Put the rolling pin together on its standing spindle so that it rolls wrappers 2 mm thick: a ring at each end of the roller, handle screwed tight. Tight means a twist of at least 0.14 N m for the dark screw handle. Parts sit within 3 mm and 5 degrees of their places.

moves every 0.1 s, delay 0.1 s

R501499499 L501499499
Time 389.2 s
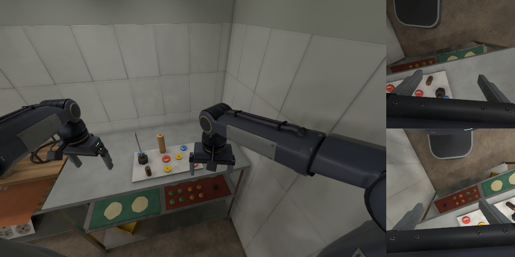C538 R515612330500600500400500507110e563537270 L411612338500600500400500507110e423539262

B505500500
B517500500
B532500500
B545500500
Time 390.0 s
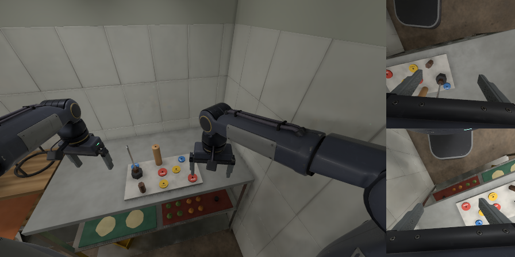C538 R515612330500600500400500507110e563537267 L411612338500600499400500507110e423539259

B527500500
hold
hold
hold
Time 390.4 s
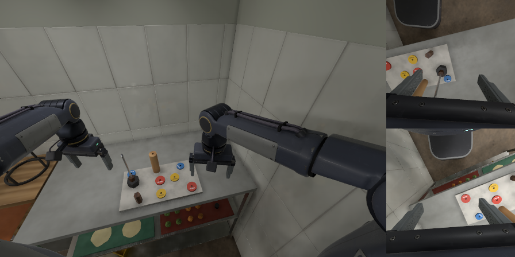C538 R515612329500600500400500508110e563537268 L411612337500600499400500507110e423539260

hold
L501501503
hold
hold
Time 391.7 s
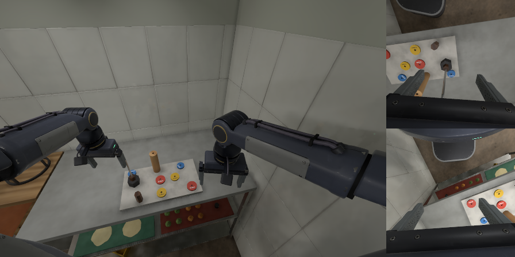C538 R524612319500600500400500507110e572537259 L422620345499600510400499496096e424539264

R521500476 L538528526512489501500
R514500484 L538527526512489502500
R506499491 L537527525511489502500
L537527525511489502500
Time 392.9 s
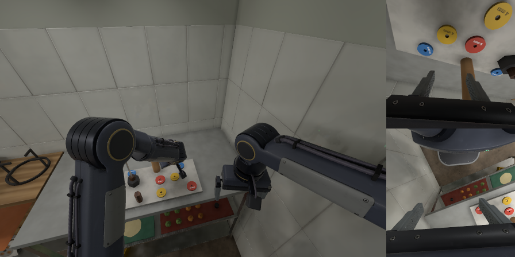C538 R534612308500600500400500507110e580538247 L470657379470583547415499447062e461551306

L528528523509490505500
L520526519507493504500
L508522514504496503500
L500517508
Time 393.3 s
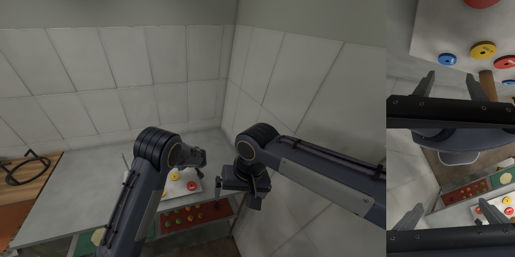C538 R534612308500600500400500507110e580538247 L482669389457574551424500435062e482566315

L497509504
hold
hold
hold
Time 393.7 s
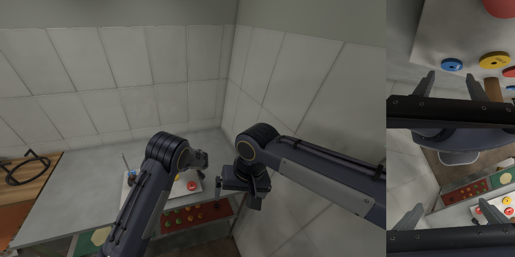C538 R534612308500600500400500507110e580538247 L482674392455573551424499434062e485571317

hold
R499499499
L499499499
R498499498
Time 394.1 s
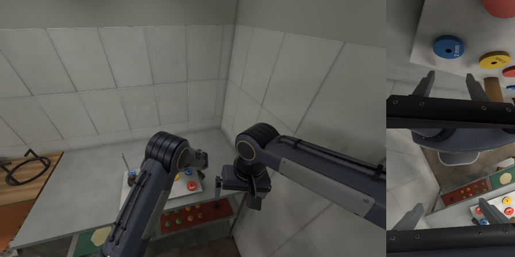C538 R534612308500600500400500507110e580538247 L482674392455573551424499435062e485571317

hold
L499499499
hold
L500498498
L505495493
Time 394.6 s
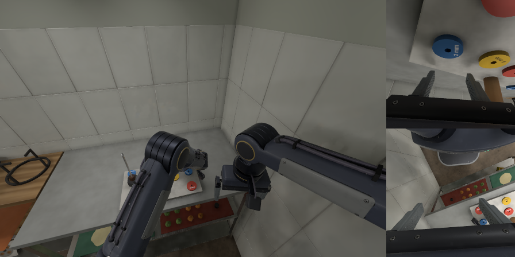C538 R533612308500600500400500507110e580538247 L482674391455573551424499435062e484571317

R500499499 L512492488
L519494482
L523498478
L520507482
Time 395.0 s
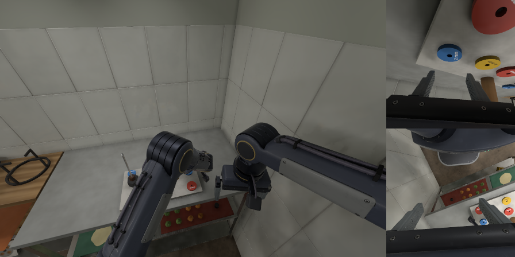C538 R534612308500600500400500507110e580538247 L488672386455573552424500435062e487568314

L512514489
L504514496
L499509500500501500500
L497505501
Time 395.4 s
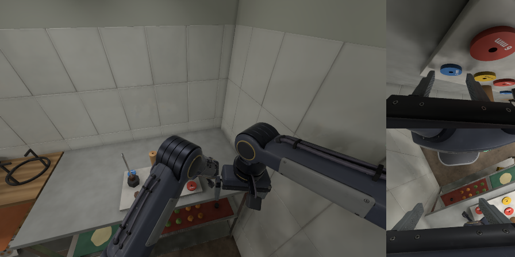C538 R534612308500600500400500507110e580538247 L493677382455573552424499435062e492571313

L498502500500500500460
L499500500500499499460
L499500499501499499460
hold
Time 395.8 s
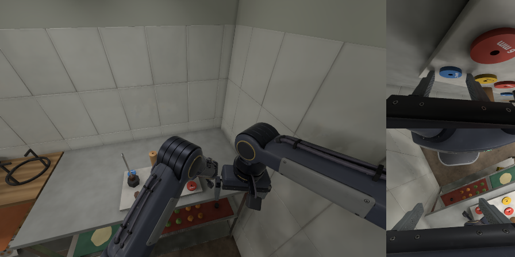C538 R534612308500600500400500507110e580538247 L492678383455573551424500434059e492572314

L500499499500500500460
L500499499500500500490
L500499500500500500490
L499499499500500500490
L499499499
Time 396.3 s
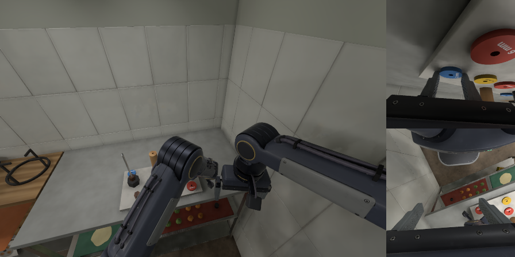C538 R534612308500600500400500507110e580538247 L492678383455573552425500434042e493572313

hold
hold
hold
L497489499e491493500
L492478498500499500500
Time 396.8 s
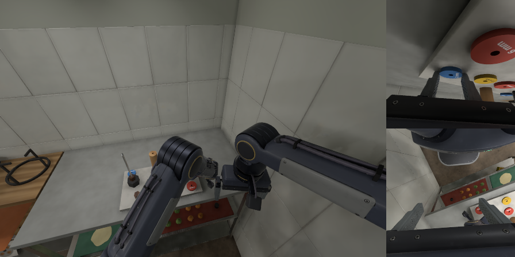C538 R534612308500600500400500507110e580538247 L492678383455573552425500434042e493572313

L480469495500496500500
L470465493500493500500
L465462492500492500500
L463462492500492500500
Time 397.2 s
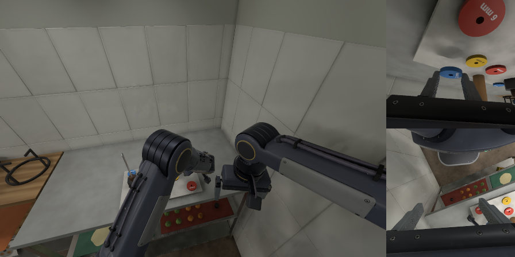C538 R534612308500600500400500507110e580538247 L485666381453573549428500431042e484563310

L462462492500491500500
L462462492500491501500
L462462492500491501500
L462461492500490500500
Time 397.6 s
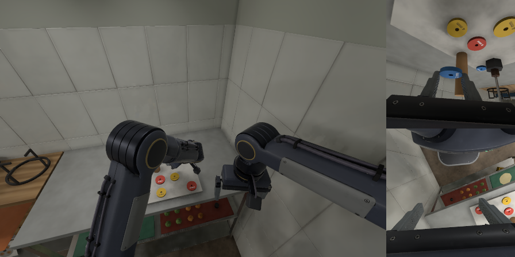C538 R534612308500600500400500507110e580538247 L469649378447573543437500422042e472552304

L463462492500490500500
L462462492500489501500
L461463492500489501500
L460464492500489500500
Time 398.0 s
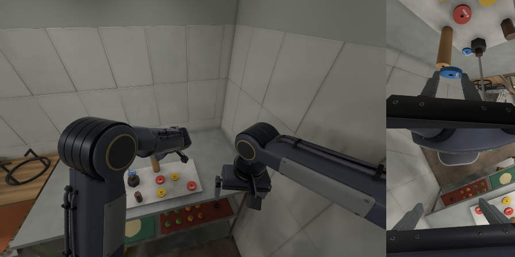C538 R534612308500600500400500507110e581538247 L453633374441573534450500414042e460545296

L458469489500490500500
L456474487500491500500
L457483485500493501500
L462491484500496501500
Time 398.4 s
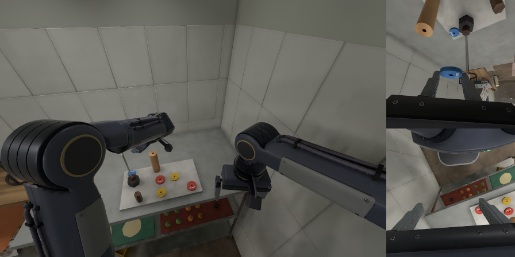C538 R534612308500600500400500507110e581538247 L434619370437573525463500407042e450541289

L470497486500498500500
L480500490500499500500
L491501495
L498500498
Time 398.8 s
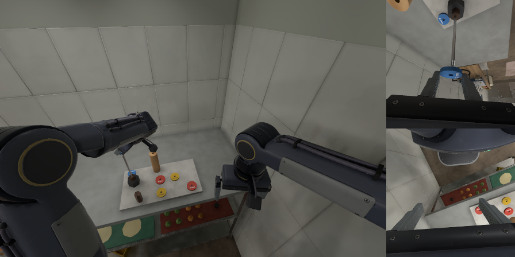C538 R534612308500600500400500507110e581538248 L421617365436573522467500406042e444539283

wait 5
L501499499
hold
hold
hold
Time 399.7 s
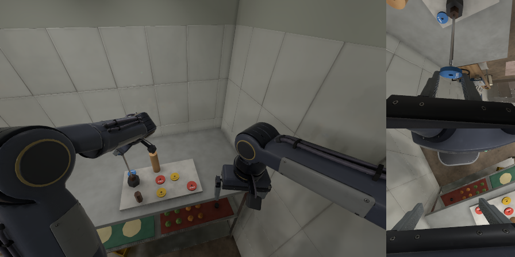C538 R534612308500600500400500507110e581538247 L421618364435573522467500406042e443539283

L500501499
L500503499
L500505500
L500505500
L500505499
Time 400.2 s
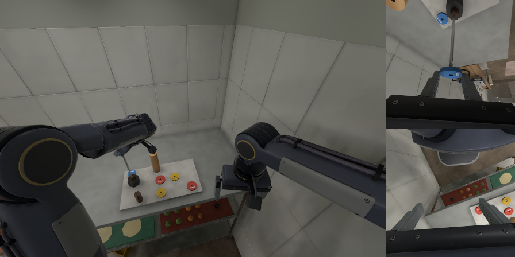C538 R534612308500600500400500507110e581538247 L421619365435573522467500406042e444539284

L500505499
L500505499
L500504499
L500502499
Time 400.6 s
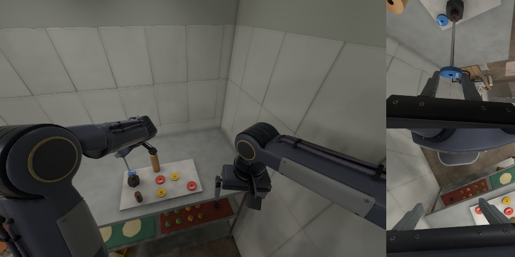C538 R534612308500600500400500507110e581538247 L421622365435573522467500406042e445539285

hold
L500500498
hold
hold
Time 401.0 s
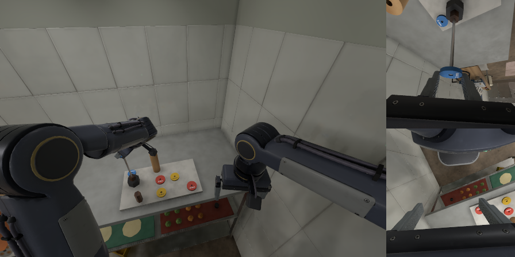C538 R534612308500600500400500507110e581538247 L421622365435573522467500406042e445540285

L500501500
L500504500
L500512499
L500521498
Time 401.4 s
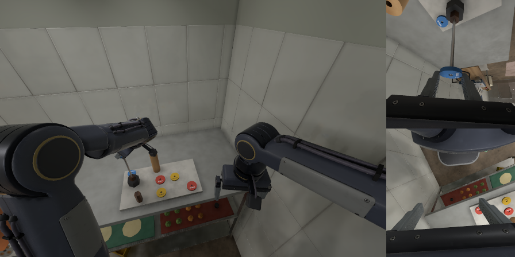C538 R534612308500600500400500507110e581538247 L421623365435573522467500406042e445540286

L500530499
L500535499
L500538499
L500538499e509512524
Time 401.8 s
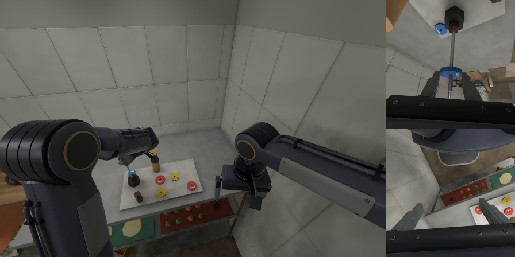C538 R534612308500600500400500507110e581538247 L421636365435573522467500405042e449542293

L500539499
L500538499
L500534498
L500529498
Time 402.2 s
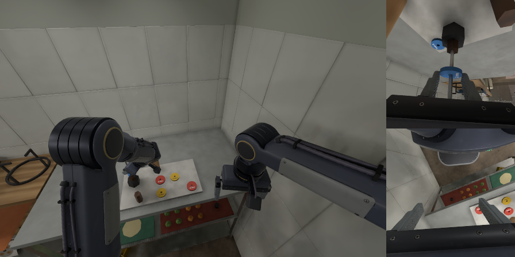C538 R534612308500600500400500507110e581538247 L421653365435573522467500405042e454549303

L500520499
L500512499
L500505499
L500501499
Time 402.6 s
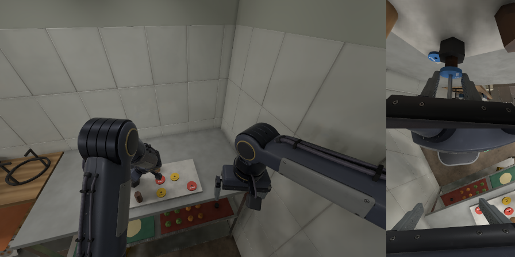C538 R534612308500600500400500507110e581538247 L421663364435573522467500405042e458554310

hold
hold
L500500499500500500518
hold
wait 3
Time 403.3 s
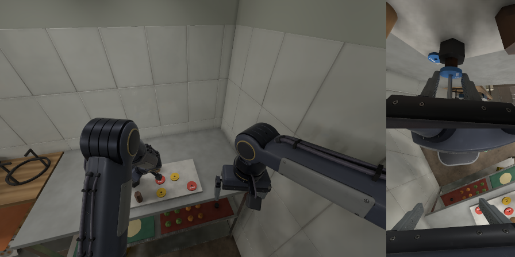C538 R534612308500600500400500507110e581538247 L421663365435573522467500406042e458554310

hold
L503495499500500499497
L510486497
L517475496499500496500
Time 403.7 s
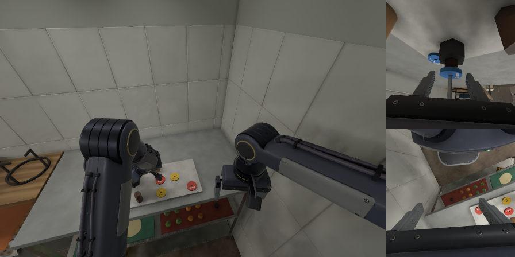C538 R534612308500600500400500507110e581538247 L421663364436573522467500405060e458553309

L521464498497500490500
L523458503495500486500
L526456508494500485500
L530463517494500485500
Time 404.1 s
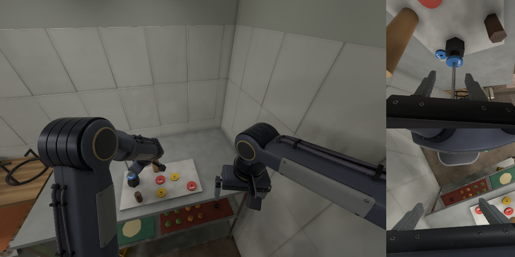C538 R534612308500600500400500507110e581538247 L430649365445582519467500406057e449546299

L532475529495500486500
L533489536495500487500
L530506533495500488500
L523516525497500489500
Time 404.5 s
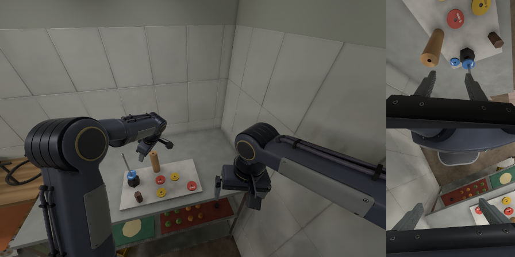C538 R534612308500600500400500507110e581538248 L444638376464593512467500406057e447548301

L512518515498500492500
L503513506
L501507501500500499500
hold
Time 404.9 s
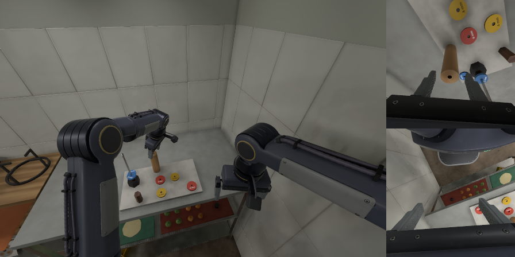C538 R534612308500600500400500507110e581538247 L450644384475596508467499406057e448554310

hold
hold
L497507500
L495516501
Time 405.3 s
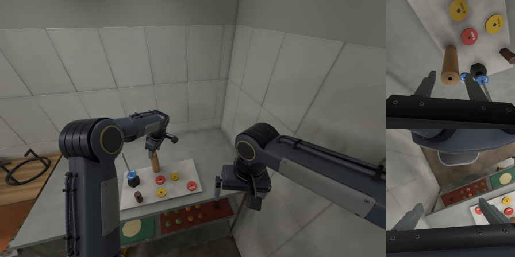C538 R534612308500600500400500507110e581538247 L450645384475597508467500406057e448554310

L493521501500501499500
L494521501
L496516500501500500500
L497510500
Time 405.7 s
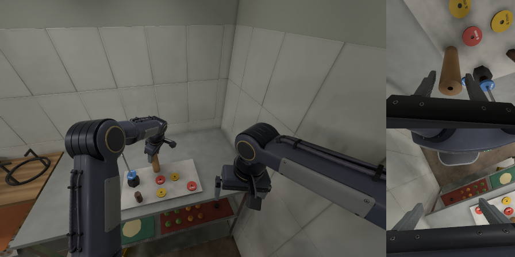C538 R534612308500600500400500507110e581538247 L448654385476597508466500406057e447557313

L498505500
L499502499500500500460
L500500499500500500460
L500500499500499500460
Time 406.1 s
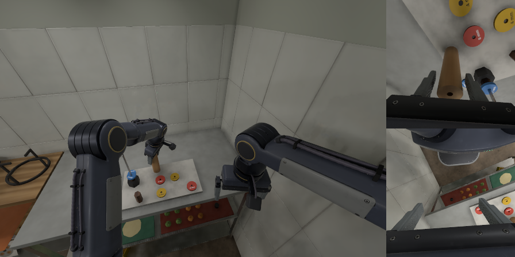C538 R534612308500600500400500507110e581538247 L447657385476597509466500406057e447558315

hold
L500499499500500500460
L500499499500500500490
L500499499500500500490
L500499499500500500490
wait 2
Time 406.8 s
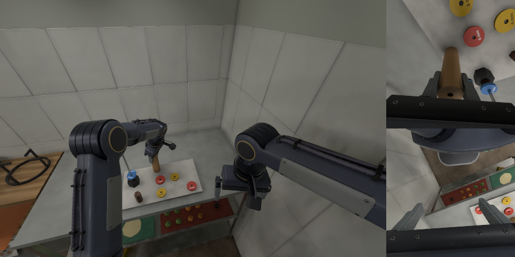C538 R534612308500600500400500507110e581538247 L447657385476597508467500406039e447558315

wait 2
L500488499
L500475498
L497465497
L494460494e490488484
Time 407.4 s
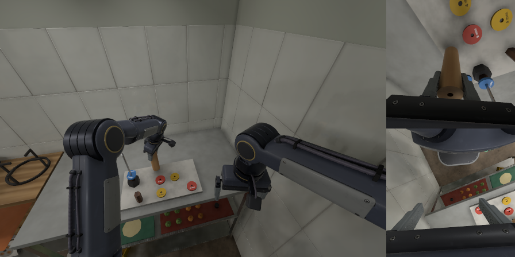C538 R534612308500600500400500507110e581538247 L447650385476597508467500406039e447557313

L491454491e488486481
L488451490
L487448489
R500500499 L486449488
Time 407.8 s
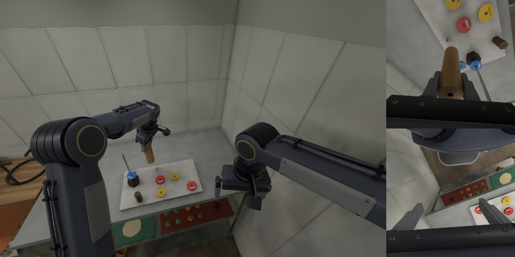C538 R534612308500600500400500507110e581538247 L442630381476597509467500406039e442550304

L484449486
L483451484
L481452482
L479457480
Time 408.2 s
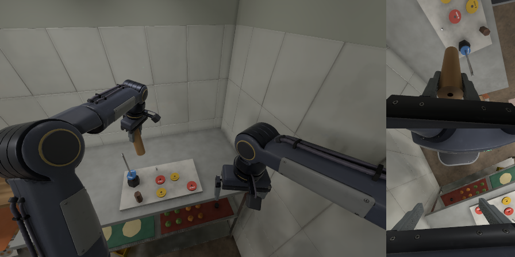C538 R534612308500600500400500507110e581538247 L435608375476597509467500406039e438544294

L474467478
L471478478
L475491482
L483500489
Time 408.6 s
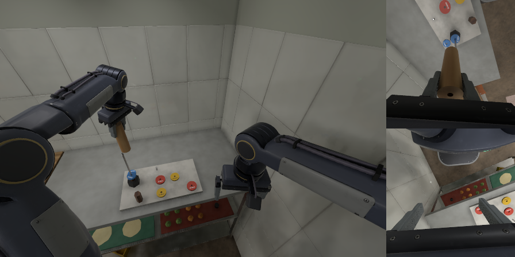C538 R534612308500600500400500507110e581538248 L424596366476597509467500406039e433541284

L492502494
hold
hold
hold
hold
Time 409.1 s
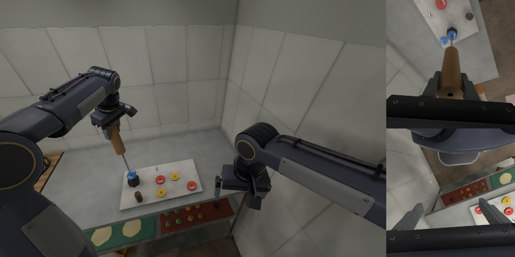C538 R534612308500600500400500507110e581538248 L421597364476597508467500406039e432540281

L501501499
L501504499
L501505499
L501504499
L500504499
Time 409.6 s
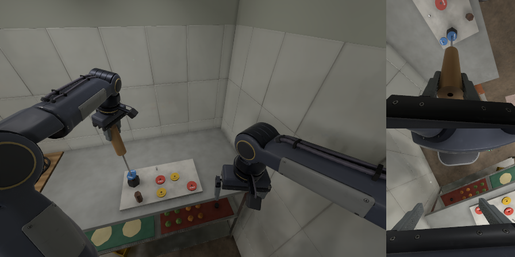C538 R534612308500600500400500507110e581538247 L421598365476597508467500406039e432540281

L500505499
L500504498
L501502498
hold
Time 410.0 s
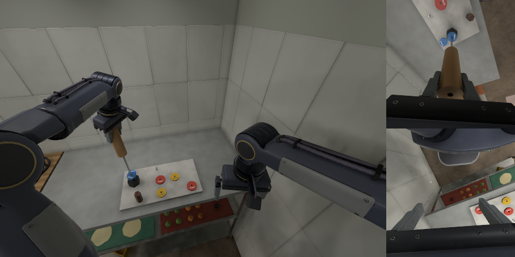C538 R534612308500600500400500507110e581538247 L421601364476597508467500406039e431541281

hold
hold
L500501500
L500504500
L500512499
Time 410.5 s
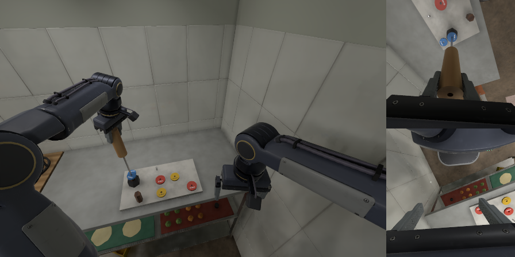C538 R534612308500600500400500507110e581538248 L421601365476597508467500406039e431541281

L500521499
L500530499
L500534499
L500535499
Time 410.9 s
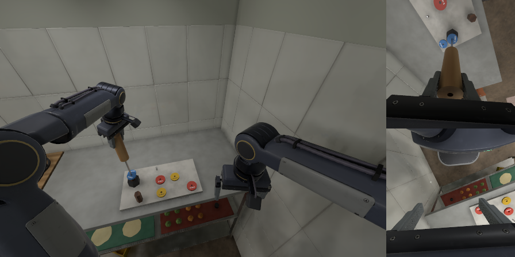C538 R534612308500600500400500507110e581538248 L421610365476597508467500406039e431541283

L500535499
L500536498
L500535498
L501531499
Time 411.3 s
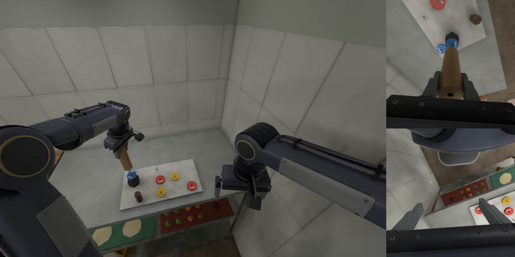C538 R534612308500600500400500507110e581538247 L421627365476597508467500405039e432542286

L501526499
L500518499
L500510499
L501504499
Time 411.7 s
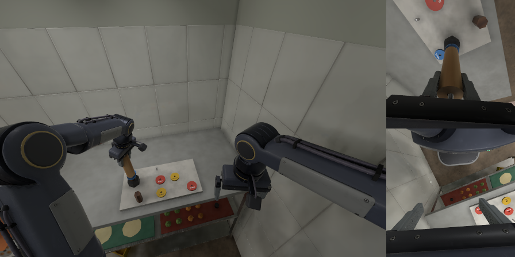C538 R534612308500600500400500507110e581538247 L421638365476597508467500406039e432544291

hold
hold
L500499499500500500518
hold
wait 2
